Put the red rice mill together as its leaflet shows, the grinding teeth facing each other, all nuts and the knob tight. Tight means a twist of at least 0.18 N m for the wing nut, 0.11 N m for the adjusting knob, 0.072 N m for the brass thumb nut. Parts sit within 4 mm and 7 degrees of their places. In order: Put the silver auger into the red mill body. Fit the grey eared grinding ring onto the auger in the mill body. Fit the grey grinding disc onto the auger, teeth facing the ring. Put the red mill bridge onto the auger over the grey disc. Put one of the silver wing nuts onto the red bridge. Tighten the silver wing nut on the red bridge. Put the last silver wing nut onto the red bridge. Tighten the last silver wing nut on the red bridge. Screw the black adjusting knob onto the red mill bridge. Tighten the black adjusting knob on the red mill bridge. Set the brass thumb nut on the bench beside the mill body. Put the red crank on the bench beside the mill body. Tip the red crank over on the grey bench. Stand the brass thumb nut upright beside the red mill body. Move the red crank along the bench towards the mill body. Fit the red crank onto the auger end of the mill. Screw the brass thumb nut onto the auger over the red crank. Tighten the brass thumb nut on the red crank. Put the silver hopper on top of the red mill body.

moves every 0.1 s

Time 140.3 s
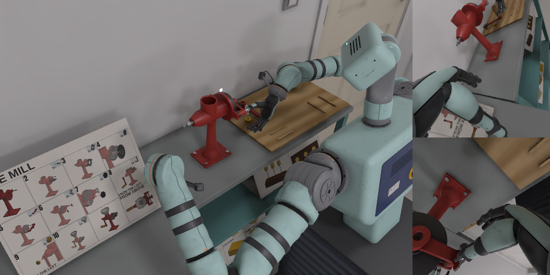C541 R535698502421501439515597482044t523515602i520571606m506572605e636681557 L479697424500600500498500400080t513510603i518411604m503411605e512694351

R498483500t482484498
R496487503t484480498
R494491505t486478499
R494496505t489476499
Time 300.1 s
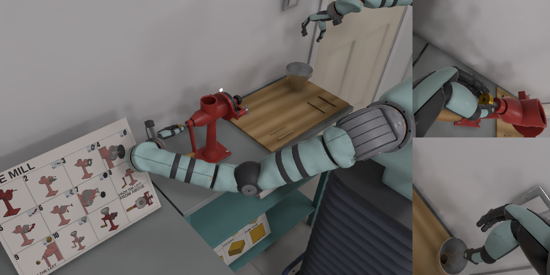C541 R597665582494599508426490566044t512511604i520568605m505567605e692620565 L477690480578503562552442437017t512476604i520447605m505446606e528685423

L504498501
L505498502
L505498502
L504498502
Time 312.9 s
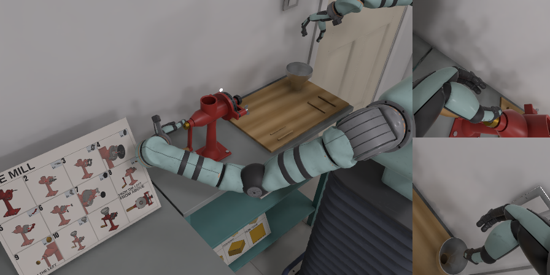C541 R597665582494599508426490566044t512511604i520568605m505567605e692620564 L477692486571507570561443445045t519490605i520431605m505432605e532690426

L511492492504508496500t492511500
L512496491504509496500t494502500
L509499494494506490500t497496500e493493497
L504499498480503481500t499494500e486484495
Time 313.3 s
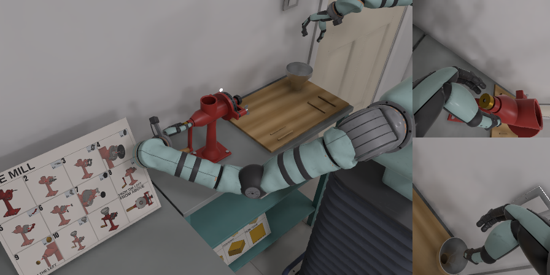C541 R597665582494599508426490566044t512511604i520568605m505567605e692621565 L481690483578500563547433442050t512494605i520431605m505432605e530688424

L502498500472501476500e480474494
L501498499469500476500
L501498498477500483500
L501498498490500492500
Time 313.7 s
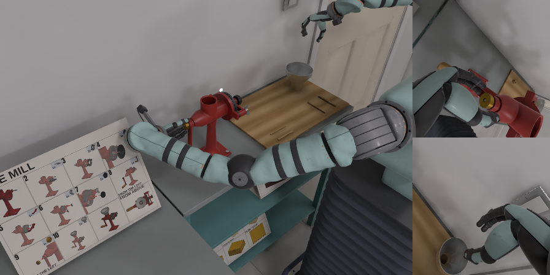C541 R597665582494599508426490566044t512511604i520568605m505567605e692620565 L481690483578500562521406473046t513491605i520431605m505432605e522677422

hold
hold
L501498500500500501500i500501500
Lt500495500i500505500m500504500
hold
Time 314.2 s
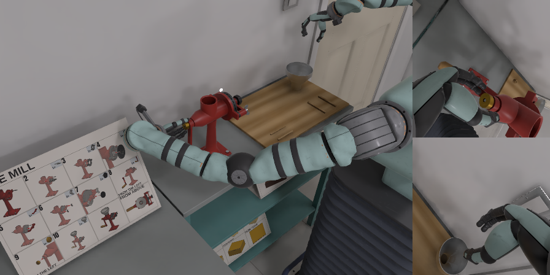C541 R597665582494599508426490566044t512511604i520568605m505567605e692620565 L481690483578500562521406473042t513489605i520434605m505433605e522676422

Li500505500m500504500
Lt500496500i500505500m500504500
Lt500496500i500505500m500504500
Lt500496500i500505500m500504500
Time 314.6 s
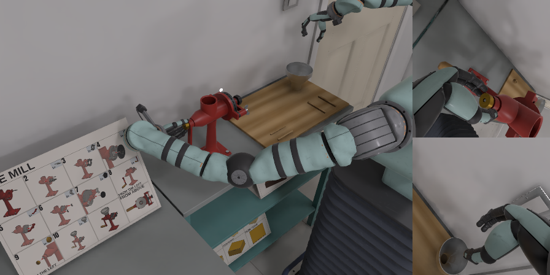C541 R597665582494599508426490566044t512511604i520568605m505567605e692620565 L481690483578500562521406473033t513485605i520439605m505437605e522676422

Lt500496500i500505500m500504500
Lt500495500i500505500m500504500
Lt500495500i500505500m500504500
Lt500495500i500505500m500504500
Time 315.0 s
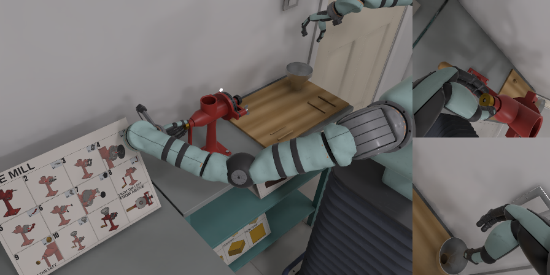C541 R597665582494599508426490566044t512511604i520568605m505567605e692620565 L481690483578500562521406473022t513479605i520445605m505443605e522676422

Lt500495500i500505500m500504500
Lt500495500i499500500m500504500
L502498499t500499499i499501499m501500500
Lt500493498i499504499m500502499
Lt501487496i499508498m500505498
Lt501484495i499509497m499507497
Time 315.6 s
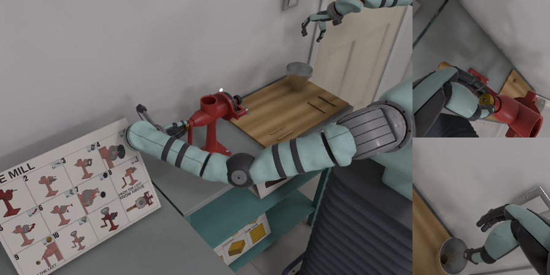C541 R597665582494599508426490566044t512511604i520568605m505567605e692620565 L481690483578500562521406473018t513476604i520446605m506444605e522676422

hold
Lt501485495i499509497m500508497
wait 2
L501498499504500503500
L501498499508500507500
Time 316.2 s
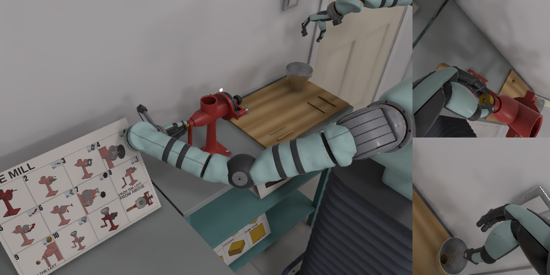C541 R597665582494599508426490566044t512511604i520568605m505567605e692620565 L481690483578500562523407471016t513475604i521448605m506445605e522677422

L502498499509500508500
L502498499510500508500
L501498499514500511500e510515506
L501498499518500514500
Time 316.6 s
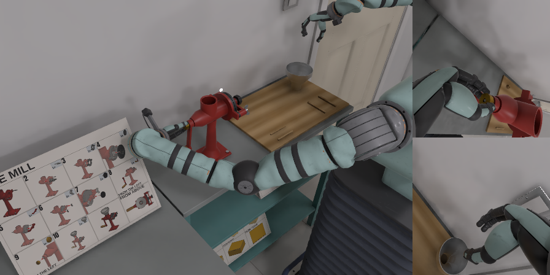C541 R597665582494599508426490566044t512511604i520568605m505567605e692620565 L481690483578501562538420453015t515475604i521448605m506446604e526683422

L502499500520500515500
L502499500520500515500
L502498499519500515500t497485496m499506498
L502498499519500515500
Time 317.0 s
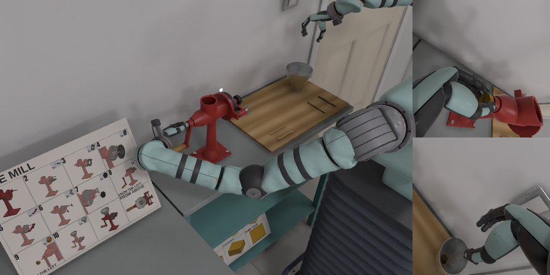C541 R597665582494599508426490566044t512511604i520568605m505567605e692621565 L481690483578500563552444436015t517475604i521448605m505446604e531689424

L502498500520500515500e509507514
L502499500520500516500t495486495
L502499500519500516500
L502499500519500515500
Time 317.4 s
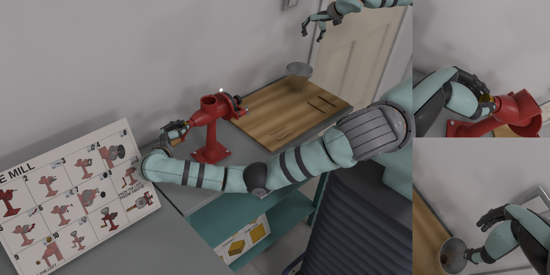C541 R597665582494599508426490566044t512511604i520568605m505567605e692621565 L481690483578500563562483423015t517475604i521448605m504447604e534692429

L501499500519500515500t494486495m501505498
L501499500518500515500
L502499500512500509500
Lt492486495
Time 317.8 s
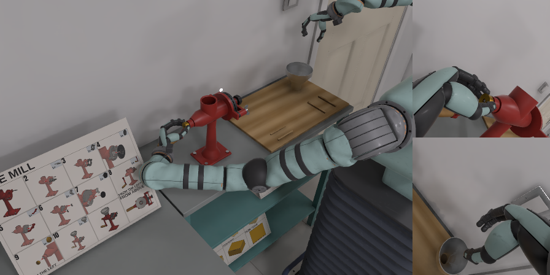C541 R597665582494599508426490566044t512511604i520568605m505567605e692621565 L481690483578500563563510423014t517474604i521448605m505446604e534691432

hold
L501499500
L501499500498501499500
L501499500492501494500e500500501
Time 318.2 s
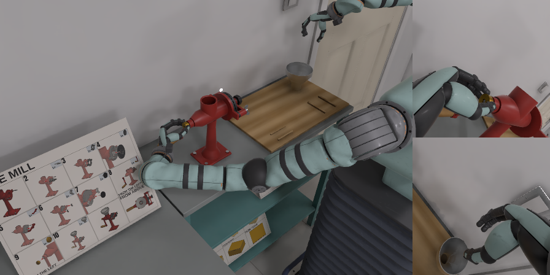C541 R597665582494599508426490566044t512511604i520568605m505567605e692621565 L481690483578500563563507422014t517474604i521449605m505446605e534691432

L501500500486500489500t491486495i498507498
L501500500483500487500
L501500500482501486500
L501501499481500485500
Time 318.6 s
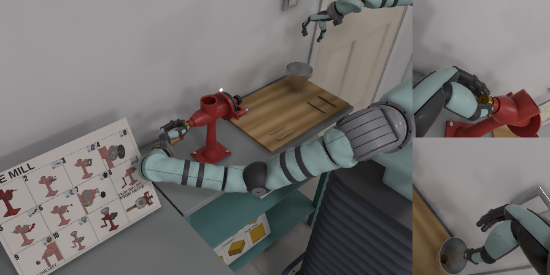C541 R597665582494599508426490566044t512511604i520568605m505567605e692621565 L481690483578500563561480424015t513475604i521449605m505445605e534692429

L501501499481500485500
L501501500481500485500e494494493
L501501499482500486500
L502502498489500491500t499486495i499505498m499508497
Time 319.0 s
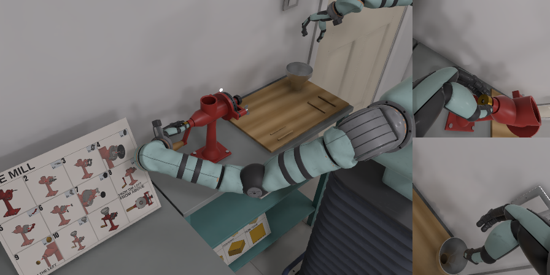C541 R597665582494599508426490566044t512511604i520568605m505567605e692621565 L481690483578500563553446435015t510475604i520450605m506445605e531690426

hold
hold
hold
hold
L501498499500500500500t500486496
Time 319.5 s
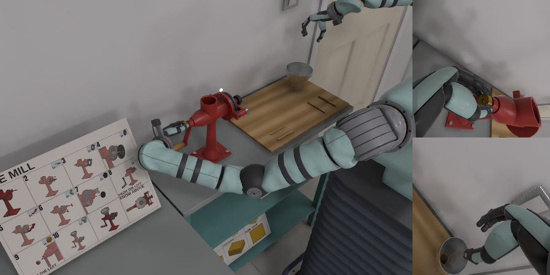C541 R597665582494599508426490566044t512511604i520568605m505567605e692621565 L481690483578500563552445435015t511475604i521449605m505445605e531690425

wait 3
L501498499500500500500
Lt501486496
hold
hold
Lt502487496
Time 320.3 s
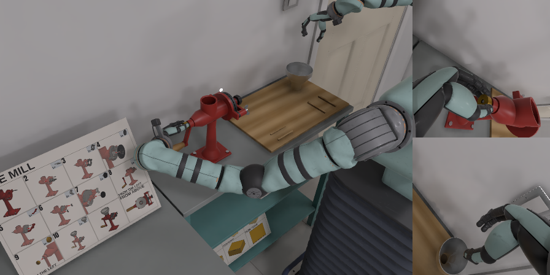C541 R597665582494599508426490566044t512511604i520568605m505567605e692621565 L481689483577500563553445435015t511475604i521449605m505444605e531690425

Lt501494499i499502500m500504499
Lt500501500i500499500m500499500
Li500499500
Lt499502500i500498500m500498500
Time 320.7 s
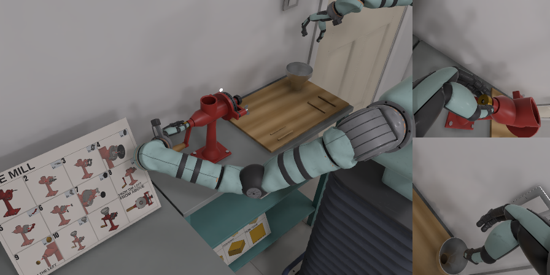C541 R597665582494599508426490566044t512511604i520568605m505567605e692621565 L481689483578500563553445435018t511476604i521448605m505443605e531690425

Lt499502500i500498500m500498500
Lt499504500i500496500m500496500
Lt501508500i500491500m500492500
Li500491500m500494500
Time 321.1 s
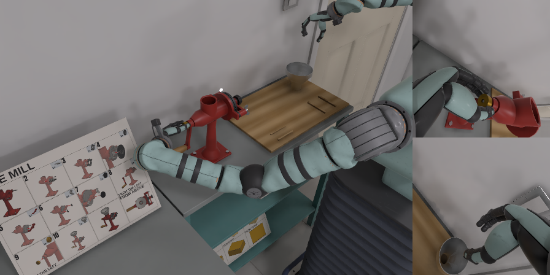C541 R597665582494599508426490566044t512511604i520568605m505567605e692621565 L481689483578499563553445435026t510480604i521444605m505439605e531690425

Lt502505500m500498500
hold
Lm500501500
Li499499500
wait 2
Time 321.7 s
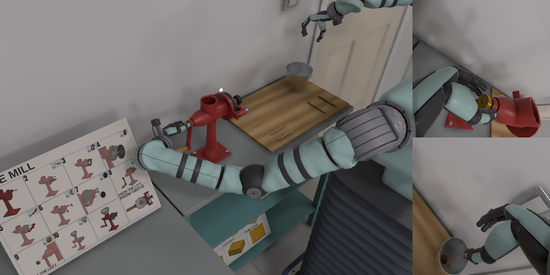C541 R597665582494599508426490566044t512511604i520568605m505567605e692621565 L481689483578499563553445435035t512485604i520437605m505437605e531689425

L502500499489501492500
L502501499475501481500
L502501499469500476500
L501500499469500475500
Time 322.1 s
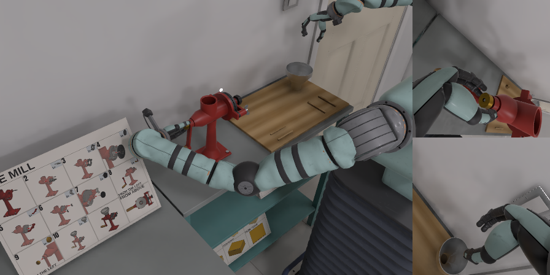C541 R597665582494599508426490566044t512511604i520568605m505567605e692621565 L482691483578500562531414461036t512485604i520436605m505437605e526683421

L501498499478500482500
L501497499490500493500
hold
hold
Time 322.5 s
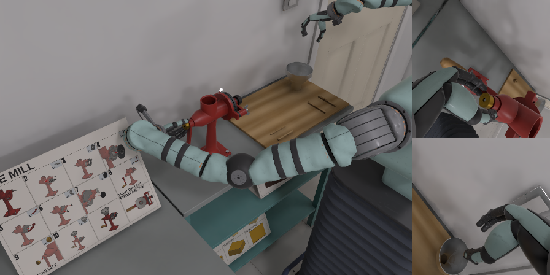C541 R597665582494599508426490566044t512511604i520568605m505567605e692621565 L481690483578500562521406474036t512485604i520436605m505437605e521676421

Lt500499500m500501500
Lt500495500i500504500m500505500
hold
Li500504500m500505500
Lt500496500i500504500m500505500
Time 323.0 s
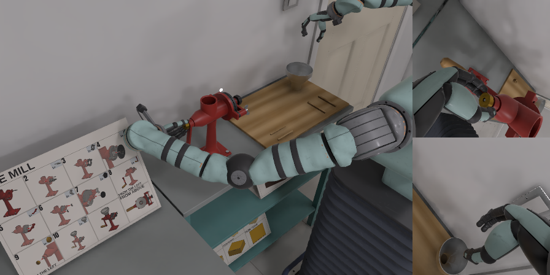C541 R597665582494599508426490566044t512511604i520568605m505567605e692621565 L481690483578500562521406474027t512481604i520440605m505441605e521676421

Li500504500m500505500
Lt500496500i500504500m500505500
Lt500496500i500504500m501500500
Lt500498500i500504500m500499500
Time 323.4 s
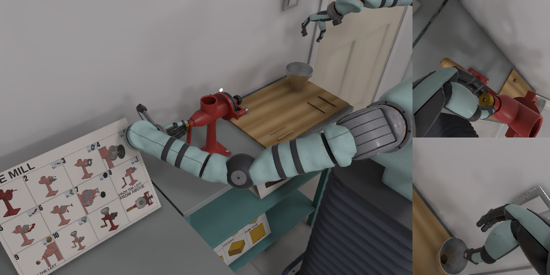C541 R597665582494599508426490566044t512511604i520568605m505567605e692621565 L481690483578500562521406474020t512478605i520445605m506444605e521676421

Lt500501500i500504500
Lt501496499i500501500m500504499
Lt501488497i499504499m500507498
hold
Lt501487497i499505498m499506498
Li499506498m499507498
Lt501486496i499507498m499508497
hold
Lt502485495
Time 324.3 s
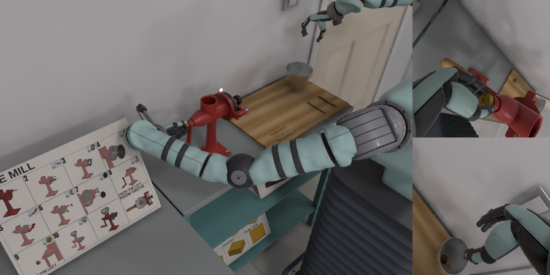C541 R597665582494599508426490566044t512511604i520568605m505567605e692621565 L481690483578500562521406474017t512476604i519446605m505446605e521676421

L502499499506500505500i500507498e505508504
L502499499514500511500
L501498499518500515500t502484495i499508497m500508497
L501498500520500516500t500482494i499509497m500508497
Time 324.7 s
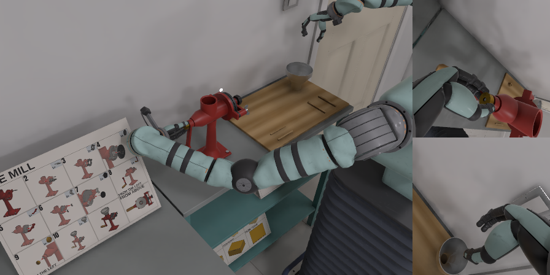C541 R597665582494599508426490566044t512511604i520568605m505567605e692620565 L482690483578501562534416458017t514475604i520445605m504446605e525682421

L501499500520500515500i498510497
L501498500519500515500e513516510
L501498500519500515500t498483494m501508497
L501498500520500515500t497483494
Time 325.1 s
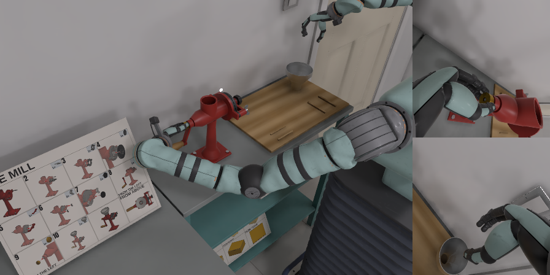C541 R597665582494599508426490566044t512511604i520568605m505567605e692621565 L481690483578501562551442437016t515475604i520446605m504447605e531689424

L502498500520500515500
L502498500520500515500
L501498500519500516500e505502514
L501497500519500516500
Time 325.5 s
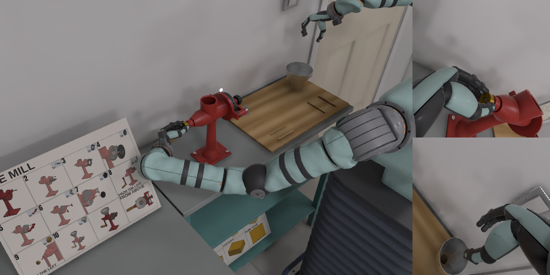C541 R597665582494599508426490566044t512511604i520568605m505567605e692621565 L481691483578500563561476424016t515475604i520446605m505447605e534692429

L502497500520500515500t496483494
L502497500520500515500
L502497500514500511500
L502497500506500505500t494483494i499510497
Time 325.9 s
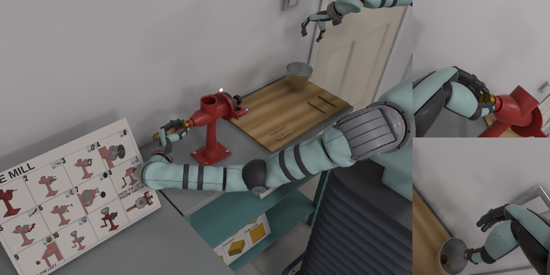C541 R596665582494599508426490566044t512511604i520568605m505567605e692621565 L481691483578500563562509422016t515475604i520446605m505448605e534692432

hold
hold
hold
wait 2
L501496500
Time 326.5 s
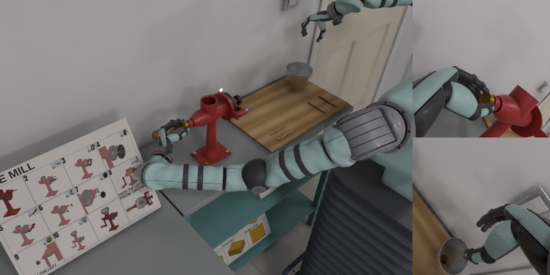C541 R597665582494599508426490566044t512511604i520568605m505567605e692621565 L481691483578500563562510422016t514475604i520446605m505448605e534691432

hold
hold
hold
L502497500506500505500t495482494m501506498
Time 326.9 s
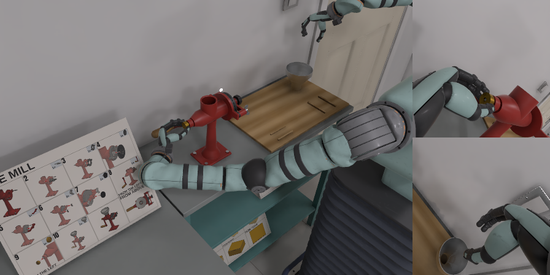C541 R597665582494599508426490566044t512511604i520568605m505567605e692621565 L481690483578500563562510422016t514475604i520446605m505448605e534691432

L502497500511500509500
L502497500513500511500
L502497500514500512500
L502496499514500511500
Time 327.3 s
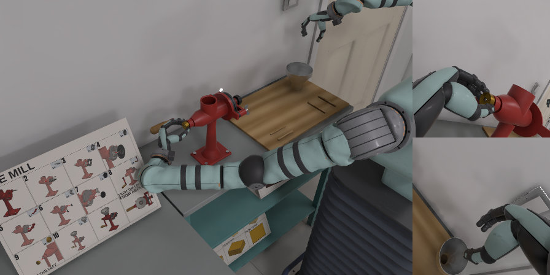C541 R597665582494599508426490566044t512511604i520568605m505567605e692621565 L481691483578500563559533426016t513476604i520446605m505448605e532688433

L502496499513500510500
L502497499508500507500
hold
hold
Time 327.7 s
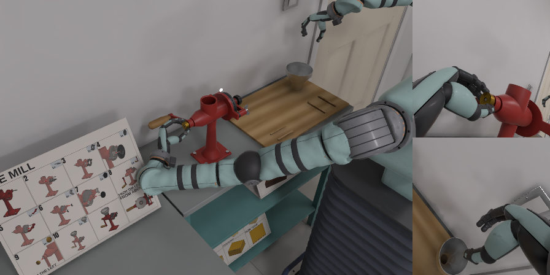C541 R597665582494599508426490566044t512511604i520568605m505567605e692621565 L481691483578500563555547431016t513476604i520446605m505448605e529685433

hold
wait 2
L503496499
hold
hold
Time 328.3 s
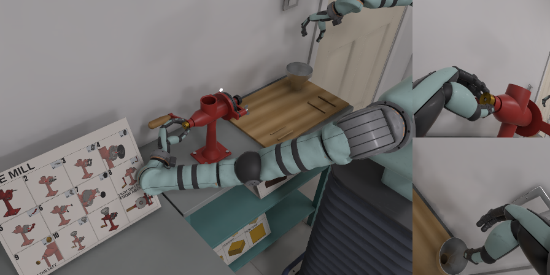C541 R596665582494599508426490566044t512511604i520568605m505567605e692621565 L481690483578500563555546431016t513476604i520447605m505448605e529686433

hold
R502498500496503500500t500497500i500502500m500503500 L502496499494500495500
R501499500492506500500t500492500i500508500m500508500 L502496499487500489500e509509503
R499500498489508501500 L502497499485500488500
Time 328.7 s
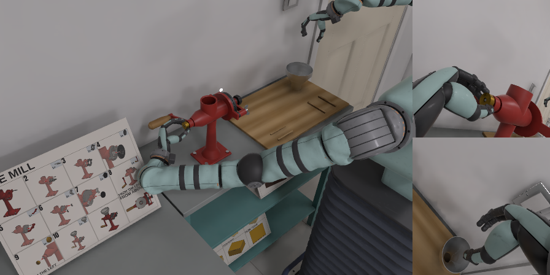C541 R596665582494600502429494570048t512509604i520570605m506570605e691621565 L481690483578500563559534427016t510476604i520447605m505447605e532688433

R498500497486509501500 L502497499485500488500
R496501496485510500500 L502498499485500488500
R493501494485510500500 L502498500485500488500
R491502492485511501500 L502498500485500488500t502482494m500508497
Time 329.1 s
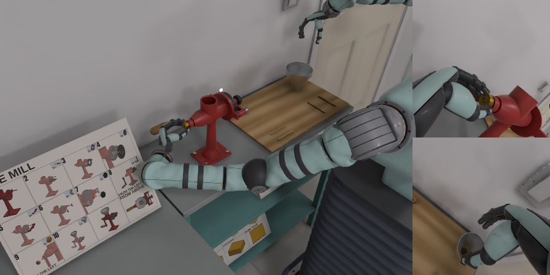C541 R594666580493598481440511579059t512504604i520576605m506575605e687622566 L481690483578500563563504422016t508475604i521447605m505446605e535692431

R491503491486511501500 L502497499485500488500
R489504489486510501500 L502497499485500488500
R487504487485510501500 L501497499485500488500e496497496
R486505486485511501500 L501498499485500488500t503482494
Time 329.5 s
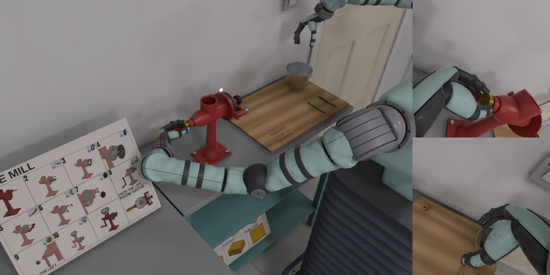C541 R588668575487591461453529583059t512504604i520576605m506575605e680624566 L481690483578500563561474425016t509475604i521447605m505446605e534692428

R484506484486511501500 L501497499485500488500
R483507483486510501500 L502497499485500488500
R482507481485510501500 L502497499486500488500t504483495i497509497
R480508480485511501500 L501497499491500493500
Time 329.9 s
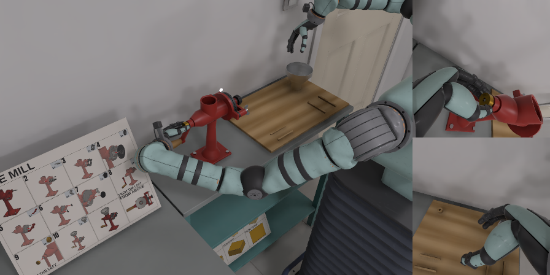C541 R579671567479580444466548581059t512504604i520576605m506575605e672629567 L481690483578500563553446435016t509475604i521447605m505446605e532690424

R479509480486511501500
R479509479486510501500 Lt505482494
R478510477485510501500
R477510477485511501500
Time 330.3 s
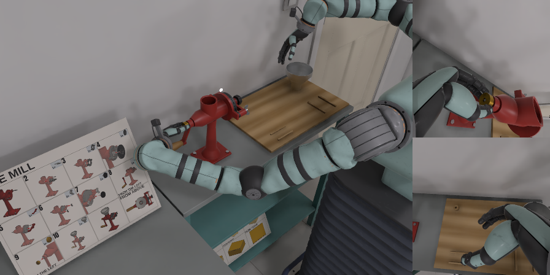C541 R570675558470568433477563574059t512504604i520576605m506575605e664635566 L481690483578501563552443436016t510475604i520446605m505446605e531690424

R477510476485511501500
R477510475486510501500
R477510476486510501500
R476510476485511501500
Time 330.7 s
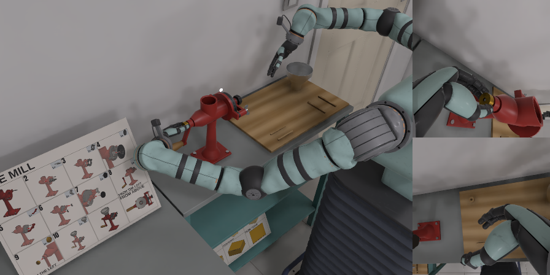C541 R557680546456549425488580559059t512504604i520576605m505575605e655643563 L481690483578501563552444436016t510475604i520446605m505446605e531690424

R477510476485511501500
R477509476485511502500
R478510477486511502500
R479509478486511501500 Lt505483494i498511496
